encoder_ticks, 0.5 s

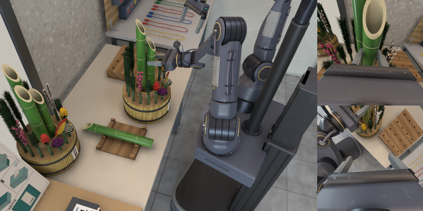R joints -45 7 -43 91 1 77 -65, 429 -206 422, 13 28 -95, 91 -41 0, 110. L joints -67 48 -25 115 -103 57 146, 505 3 311, 93 25 -27, 26 -97 0, 41. Torso joints 526. Base. Camera -61 873 1142, 34 -58 -74, -84 -54 3
1534,2127,1562,3083,2056,2922,1314,110,1287,2594,1763,3361,878,2699,3713,41,526,0,0,2048

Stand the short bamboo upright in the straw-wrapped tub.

1534,2126,1562,3083,2056,2923,1314,110,1290,2653,1759,3366,854,2703,3784,30,525,0,0,2048
